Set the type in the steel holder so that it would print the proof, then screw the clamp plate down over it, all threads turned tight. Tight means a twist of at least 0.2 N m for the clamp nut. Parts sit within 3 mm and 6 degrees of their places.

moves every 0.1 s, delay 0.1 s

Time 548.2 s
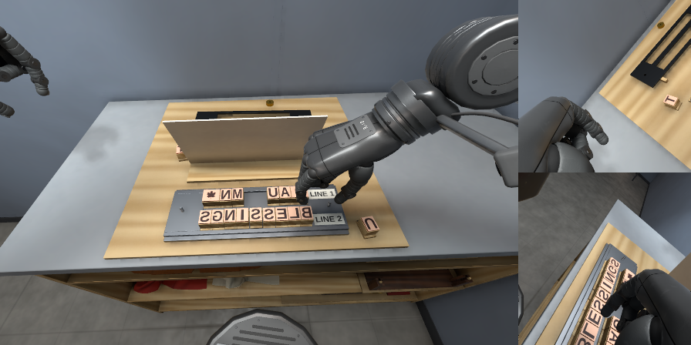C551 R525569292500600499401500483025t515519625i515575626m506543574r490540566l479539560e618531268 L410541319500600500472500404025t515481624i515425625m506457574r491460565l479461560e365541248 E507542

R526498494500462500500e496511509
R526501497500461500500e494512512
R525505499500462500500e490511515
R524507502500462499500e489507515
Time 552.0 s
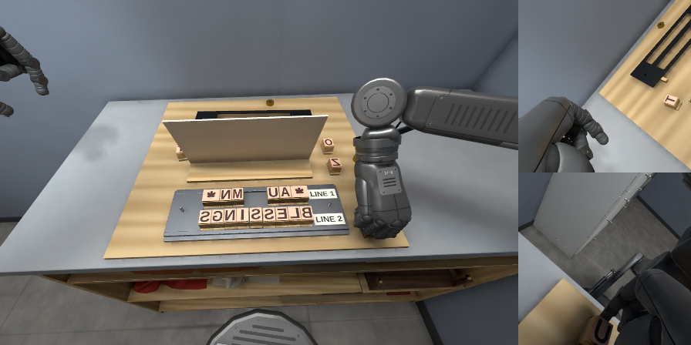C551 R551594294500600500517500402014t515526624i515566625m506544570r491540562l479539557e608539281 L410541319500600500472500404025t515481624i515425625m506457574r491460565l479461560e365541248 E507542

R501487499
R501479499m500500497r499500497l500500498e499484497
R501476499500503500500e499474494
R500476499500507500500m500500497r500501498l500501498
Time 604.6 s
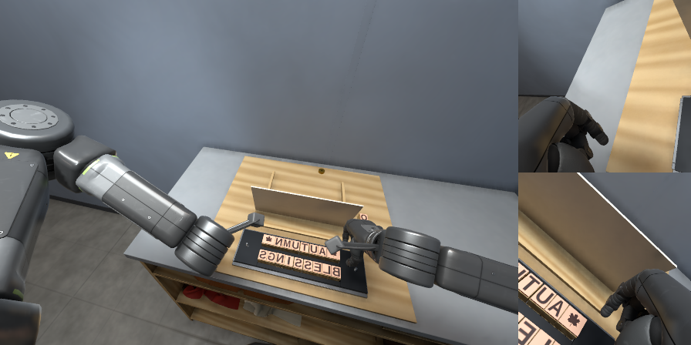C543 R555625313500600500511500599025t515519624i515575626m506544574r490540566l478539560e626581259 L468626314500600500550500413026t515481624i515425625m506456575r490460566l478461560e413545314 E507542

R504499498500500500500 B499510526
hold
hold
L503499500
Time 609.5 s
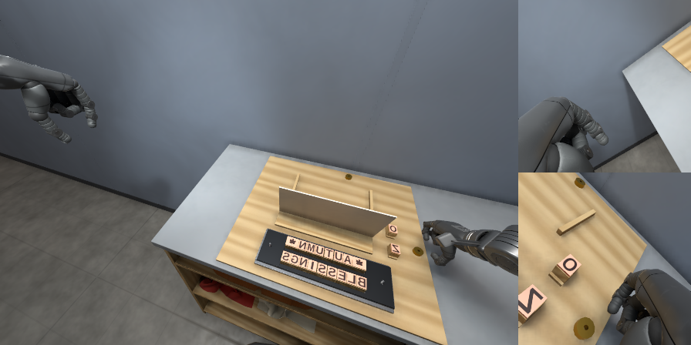C543 R618639323500600500516500599022t516521607i517573607m506544574r490540566l479539560e638563229 L412553337500600500472500404026t515481624i515425625m506456575r490460566l478461560e366544258 E507542

R500500501
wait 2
R499508503
R498517505
R498521505
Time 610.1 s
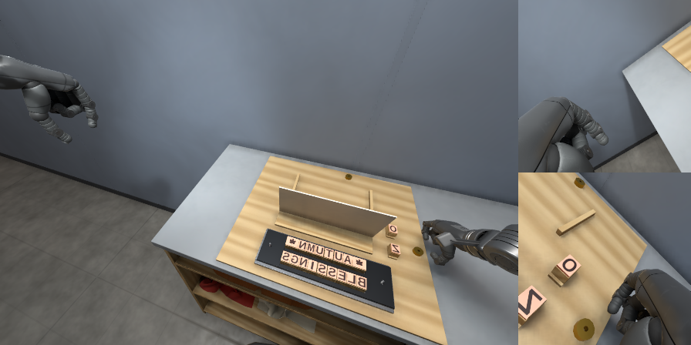C543 R618640323500600500516500599022t516521607i517573607m506544574r490540566l479539560e638563230 L412553337500600500472500404026t515481624i515425625m506456575r490460566l478461560e366544258 E507542

R499519504
R499515502
R499511500t500503500i500498500
R500507500t500502500
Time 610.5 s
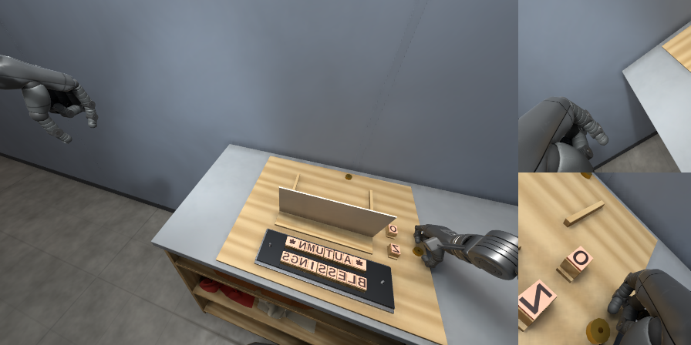C543 R617649325500600500516500599022t516521607i517573607m506544574r490540566l479539560e637568233 L412553337500600500472500404026t515481624i515425625m506456575r490460566l478461560e366544258 E507542

R500504500t501504499i501496499m500500498r500500498l500501498
Rt500499500i500500501m500499500r499500500l501500500e500498502
Rt500501500i500498500m500500499r500500499l501500500
Rt500504499i500496499m500500497r500501498l500500498
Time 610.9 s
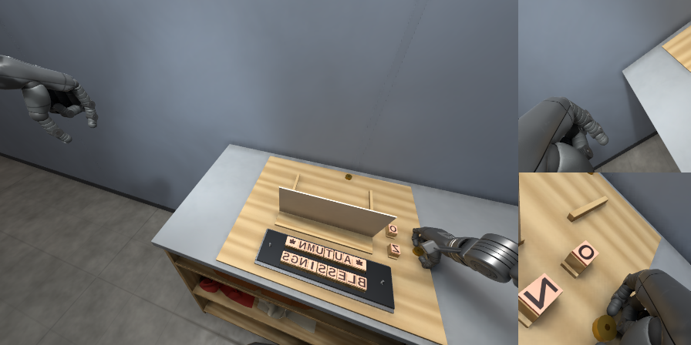C543 R617651325500600500516500599018t517523606i517570607m506543574r490540565l479539559e636568234 L412553337500600500472500404026t515481624i515425625m506456575r490460566l478461560e366544258 E507542

Rm500500497r500500497l500500497
Rt501505499i501495499m500500497r500500497
Rt501502501i500497501m500500503r500500503l500500502
Rt501500501i500499502l500500503
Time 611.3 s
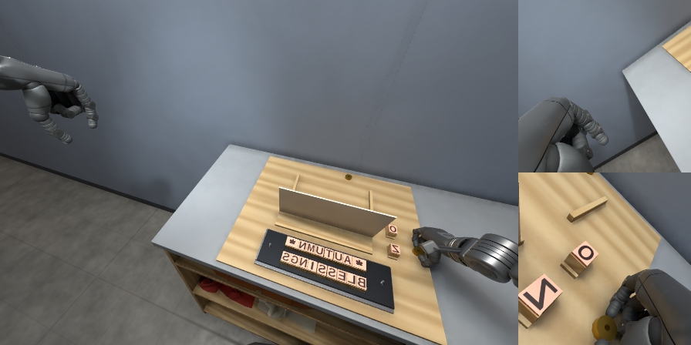C543 R617651325500600500516500599012t517528605i518566606m506543570r490540563l479539557e637568234 L412553337500600500472500404026t515481624i515425625m506456575r490460566l478461560e366544258 E507542

Rt500499500i500500501r500500502
Rt500501499i501497499m500500498r500500498l501500499
Rt500504498i501495497m500500497r500500497l501500497
Rm500500497r500500497
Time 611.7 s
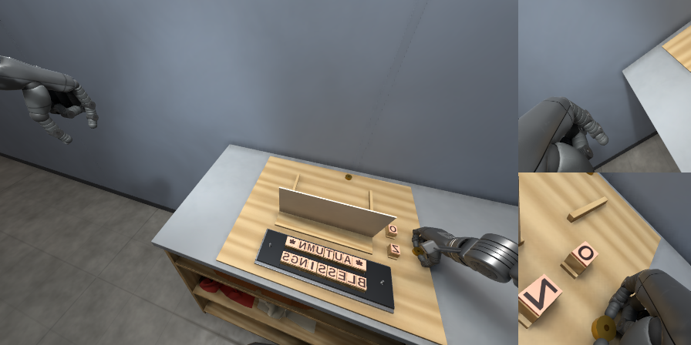C543 R617651325500600500516500599012t517528606i518565608m506543573r490540565l479539559e637568234 L412553337500600500472500404026t515481624i515425625m506456575r490460566l478461560e366544258 E507542

Rt500506499i501494498m500500497r500500497l501500497
R500498500m500500497r500500497
R500495500m500500497r500500497l500500498
R500487500m500500497r500500497l500500498
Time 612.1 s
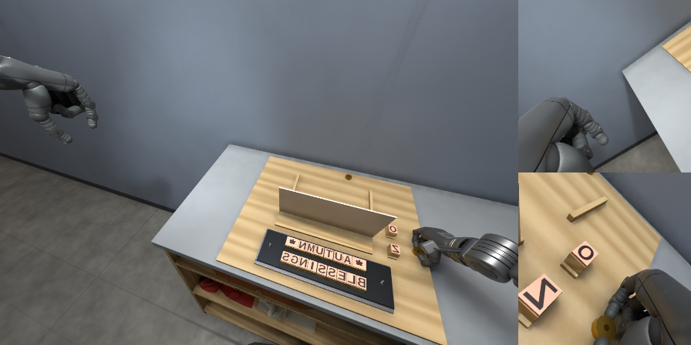C543 R617651325500600500516500599010t517529606i518564607m506543569r490540561l479539555e637568233 L412553337500600500472500404026t515481624i515425625m506456575r490460566l478461560e366544258 E507542

R499479500m500500497l500501498
R493472496500499500500
R483471491500498500500t500505498m500501498r500501498l500501498
R469477481500496500500
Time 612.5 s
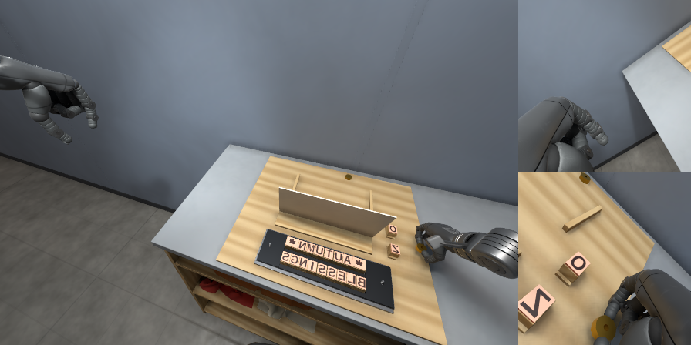C543 R616642324500600500515500599010t517529606i518564608m506544565r490540558l479540553e637564230 L412553337500600500472500404026t515481624i515425625m506456575r490460566l478461560e366544258 E507542

R458485473500495500500
R452491469500494500500i501493497m500501499r499501499l500501499
R451495469500494500500
R448498475499494500500
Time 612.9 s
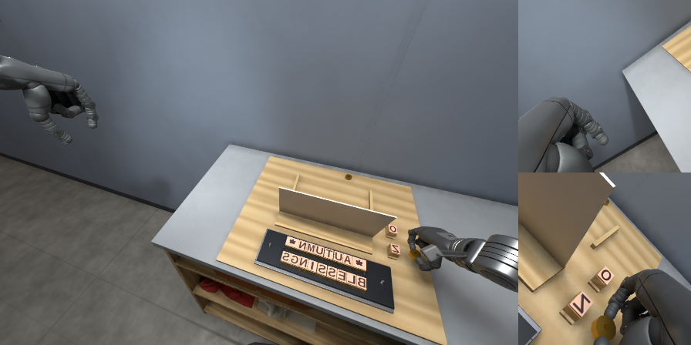C543 R601636314500600501509499600010t517529606i518564608m506545564r490541557l478541551e638561227 L412553337500600500472500404026t515481624i515425625m506456575r490460566l478461560e366544258 E507542

R446500484499494500500m500500499r500502499
R444502497500493500500
R443502508500493501500e491534540
R442501515499494501500e485538550
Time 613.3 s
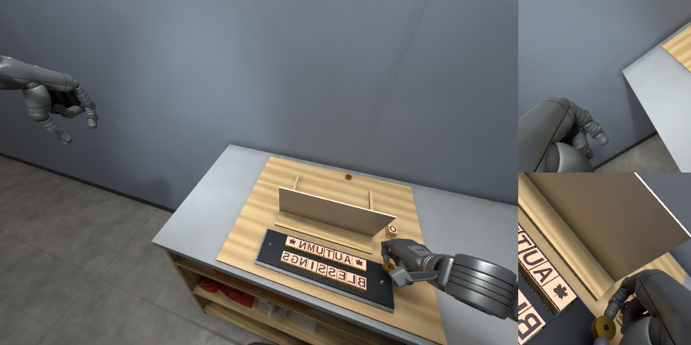C543 R579636307501600501500499600011t517529606i518564608m506545563r490543556l478542551e637567232 L412553337500600500472500404026t515481624i515425625m506456575r490460566l478461560e366544259 E507542

R444501518499494500500e479538553 Le499497499
R444501518500494500500e473536551
R444500519500494500500e468532551
R445499518500494500500e464528549
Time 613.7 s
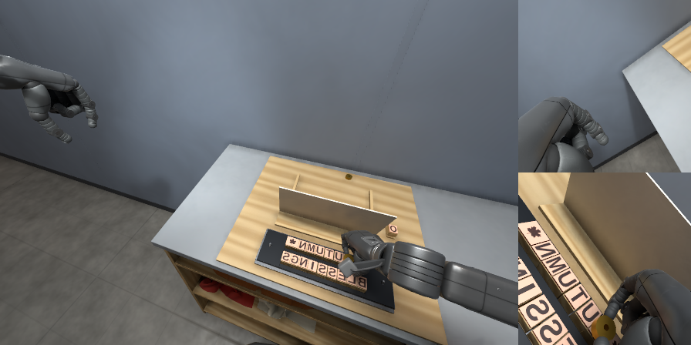C543 R555637313500600500491500600010t517529606i518564608m506545562r490543555l478542551e629583252 L412553337500600500472500404026t515481624i515425625m506456575r490460566l478461560e366543258 E507542

R445500517500493500500e461524546
R445499517501493500500e458520543 L501499500
R445499517501494500500e456516540
R446499516500494501500e455512536
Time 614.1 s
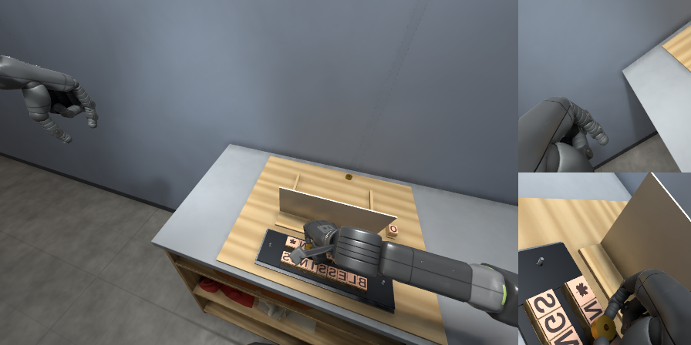C543 R532637320500600500482500598010t517529606i518564608m506545562r490543555l478542551e613593272 L412553337500600500472500404026t515481624i515425625m506456575r490460566l478461560e367543258 E507542

R451499514500494501500e458508530
R461499510500495500500
R473499506
R487499503501499501500
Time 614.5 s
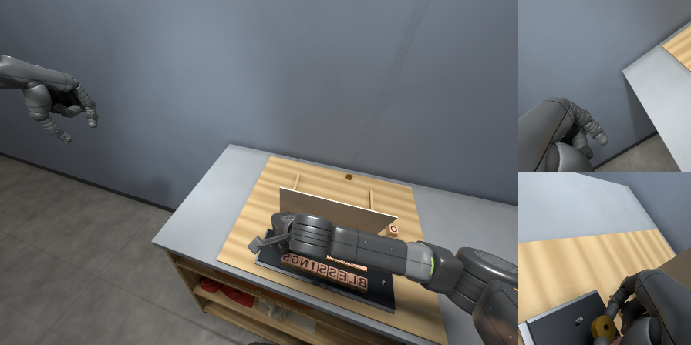C543 R510637326501600499474501596010t517529606i518564608m506545562r490543555l478542551e593597285 L412553337500600500472500404026t515481624i515425625m506456575r490460566l478461560e367543258 E507542

R496499501
hold
hold
hold
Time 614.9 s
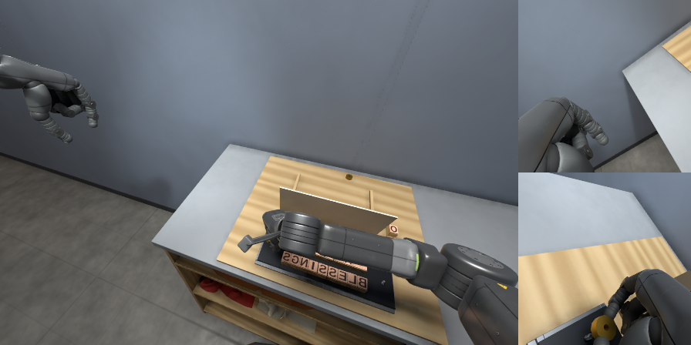C543 R508637327500600500473500596010t517529606i518564608m506545562r490543555l478542551e592597286 L412553337500600500472500404026t515481624i515425625m506456575r490460566l478461560e367543258 E507542

hold
R501499499
R502499499
hold
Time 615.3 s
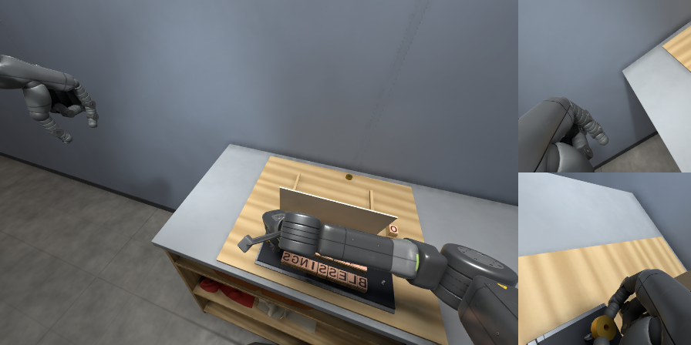C543 R508637327500600500473500596010t517529606i518564608m506545562r490543555l478542551e592597286 L412553337500600500472500404026t515481624i515425625m506456575r490460566l478461560e367543258 E507542

hold
R501499499
hold
hold
R502502500
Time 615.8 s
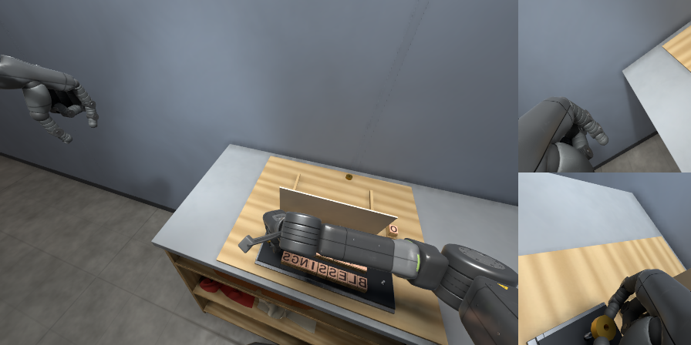C543 R508637327500600500473500596010t517529606i518564608m506545562r490543555l478542551e593597286 L412553337500600500472500404026t515481624i515425625m506456575r490460566l478461560e367543258 E507542

R503505500
R503508499
R502509499
R501509500
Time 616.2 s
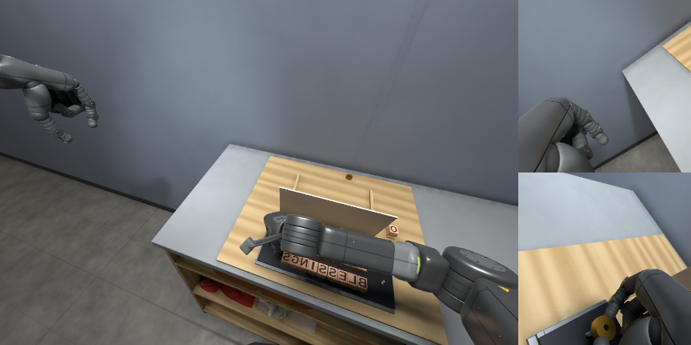C543 R509639327500600500473500596010t517529606i518564608m506545562r490543555l478542551e593598285 L412553337500600500472500404026t515481624i515425625m506456575r490460566l478461560e367543258 E507542

R500507500
R500505499
R501504499
R501503500
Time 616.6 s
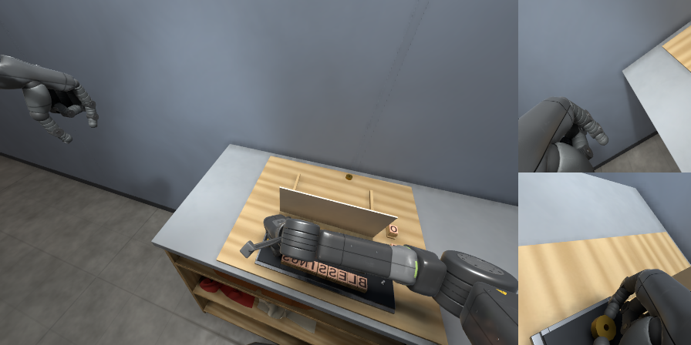C543 R509642327500600500473500596010t517529606i518564608m506545562r490543555l478542551e593600284 L412553337500600500472500404026t515481624i515425625m506456575r490460566l478461560e367543258 E507542

R501503500
R501502499
R501502499t500504499i501493496
R501502499
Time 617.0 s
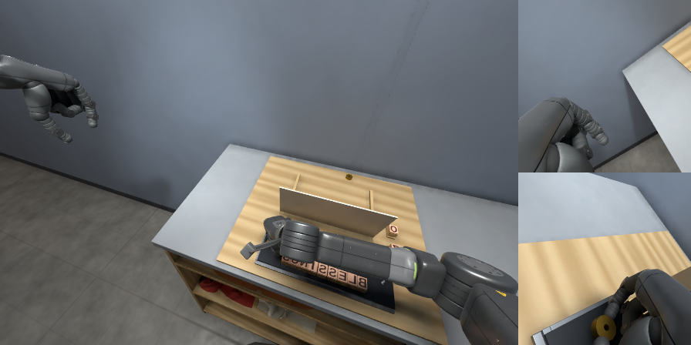C543 R509644327500600500473500596010t517529606i518564608m506545562r490543555l478542551e593600283 L412553337500600500472500404026t515481624i515425625m506456575r490460566l478461560e367543258 E507542

R501502499500502500500
R501500499500514500500
R502499498500528500500e476512504
R501499498500535500500
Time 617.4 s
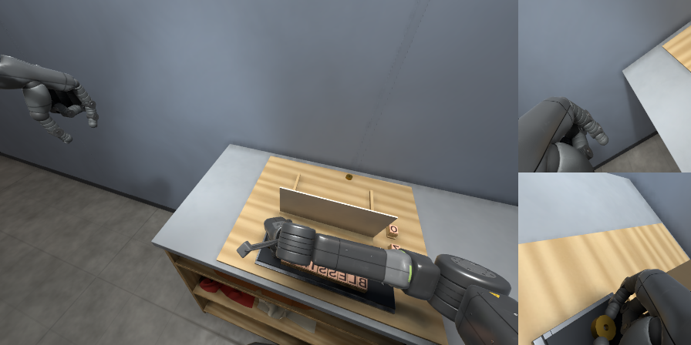C543 R509644327500600500486500599011t518529607i518564607m506545562r490543555l478542551e591602283 L412553337500600500472500404026t515481624i515425625m506456575r490460566l478461560e367543258 E507542

R501499498500534500500
R501499498500522500500
R501499499500509500500
hold
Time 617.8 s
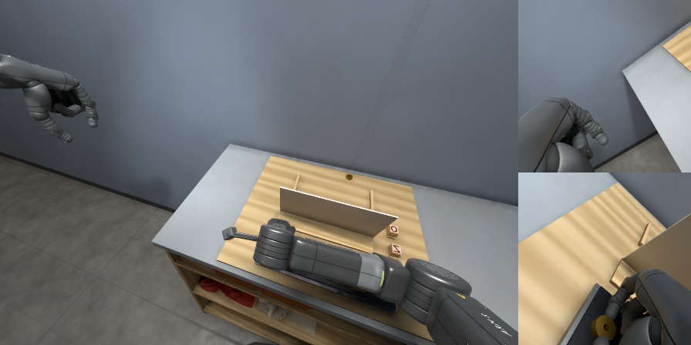C543 R509644326500600500525500597011t517529607i518564607m506545562r490543555l478542551e580608283 L412553337500600500472500404026t515481624i515425625m506456575r490460566l478461560e367543258 E507542

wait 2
Rt500502499i501496498
R501498499t499500500i500499500
R501493499t500499500i500501500
R501487500
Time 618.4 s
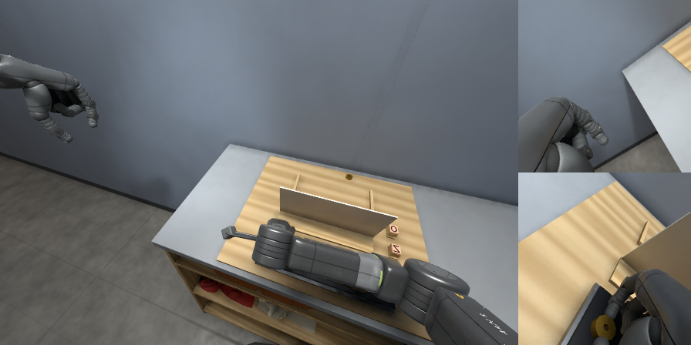C543 R509644326500600500525500597011t517529607i518565608m506545562r490543555l478542551e580608284 L412553337500600500472500404026t515481624i515425625m506456575r490460566l478461560e367543258 E507542

R501480500t500499500
R501477499t499496500i499504500m500499503r500498502l500499502
R501483499t499492500i499508500m500498507r500499503l500499503e498492507
Rm500498508r500498507l501498506
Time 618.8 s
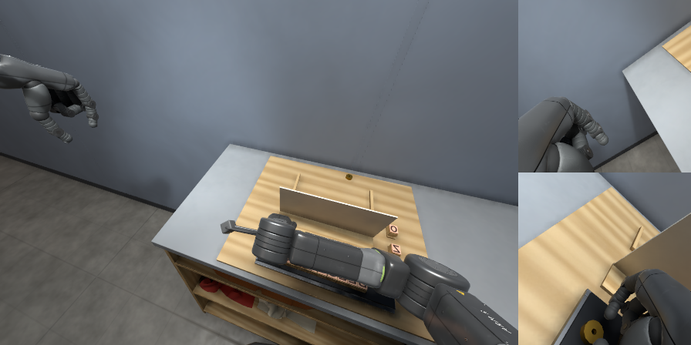C543 R509637326500600500525500597014t517527607i518566607m506545563r490543556l478541551e579606286 L412553337500600500472500404026t515481624i515425625m506456575r490460566l478461560e367543258 E507542

R501499500m500500507l500500504
Rm500501505r500499503l500500502
Rr500500502l500500502
Rr500500502
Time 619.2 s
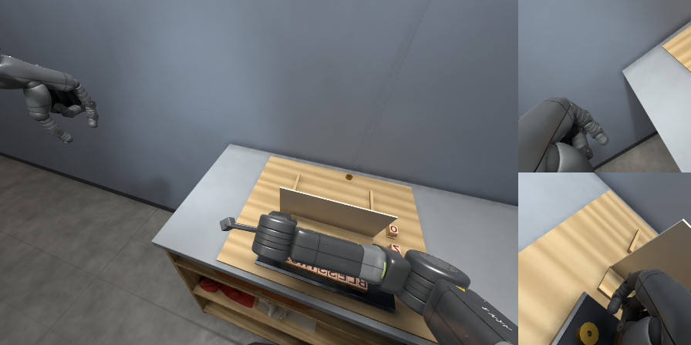C543 R509636326500600500525500597023t516520607i517573607m506544572r490541562l478540556e579605286 L412553337500600500472500404026t515481624i515425625m506456575r490460566l478461560e367543258 E507542

Rm500500501r500500502e498502502 L501498499e500502501
R501498500r500500502l501500501e497505504 Le501504502
Rl501500501e497508506 Le502506503
Re496510507 Le502508505
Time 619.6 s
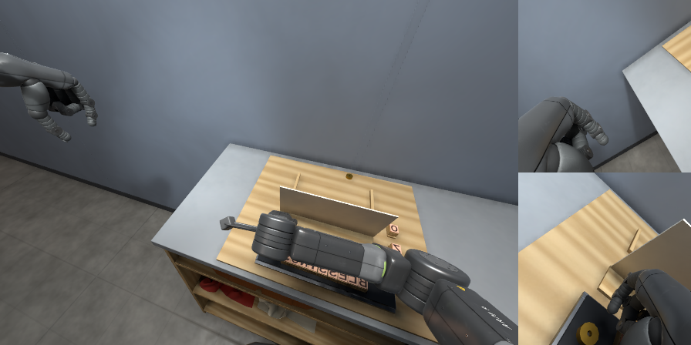C543 R509634326500600500525500597023t516520607i517573607m506544574r490540565l478540558e579605287 L412551337500600500472500404026t515481624i515425625m506456575r490460566l478461560e367542258 E507542

Rl500499501e496512508 Le503510506
Re495514509 Le503510507
Re494515510 Le504511507
Re496510513 Le504511507
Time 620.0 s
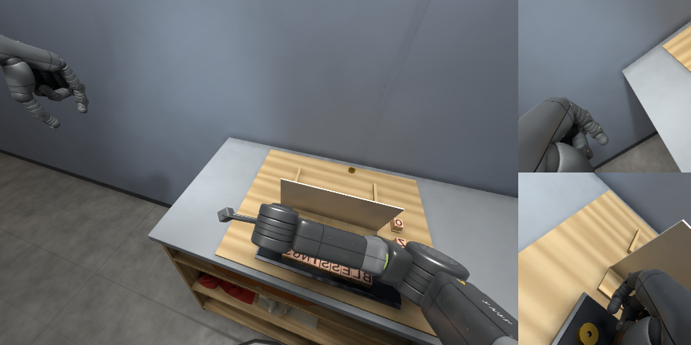C544 R509626325500600500525500597023t516520607i517573607m506544574r490540566l478539559e577602289 L412543335500600500472500404026t515481624i515425625m506456575r490460566l478461560e368538259 E507542

Re501498519 Le504511507
Re504488522 Le504510507
R501499500e504486520 Le503509506
R501500499e502489515 Le503507505
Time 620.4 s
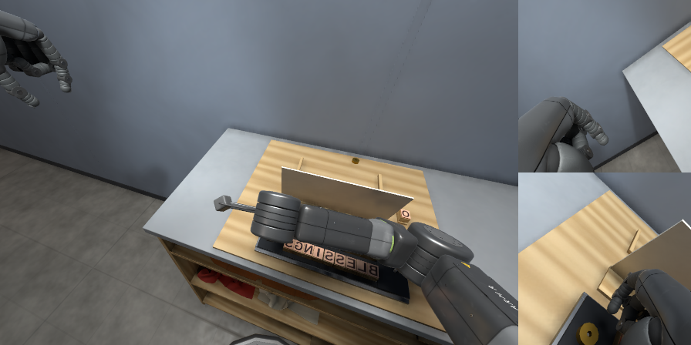C545 R509618323500600500525500597023t516520607i517573607m506544574r490540566l478539559e578593293 L412535333500600500472500404026t515481624i515425625m506456575r490460566l478461560e369534259 E507542

R501500499e501493510 L501500500
hold
L501499499
hold
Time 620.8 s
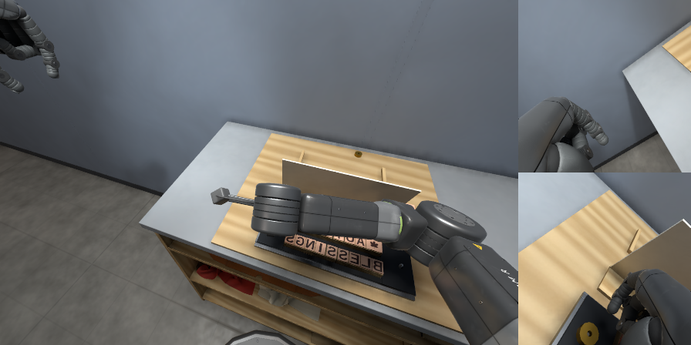C546 R508613321500600500525500597023t516520607i517573607m506544574r490540566l478539559e579586296 L411530332500600500472500404026t515481624i515425625m506456575r490460566l478461560e370531259 E507542

hold
hold
R505493497t500501500e504491503
R511485494500501501500e511481505
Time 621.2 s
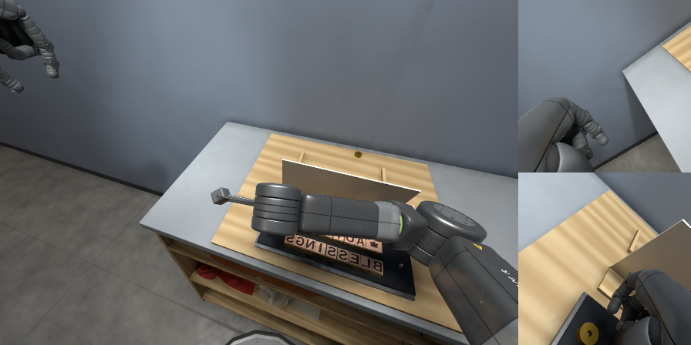C545 R508613321500600500525500597023t516520607i517573607m506544574r490540566l478539559e579586296 L411531332500600500472500404026t515481624i515425625m506456575r490460566l478461560e370531259 E507542

R519475490501501502500e520471504
R525469488501502503500e527465501
R530462489501502504500e533455498
R532460491500502504500e537448493
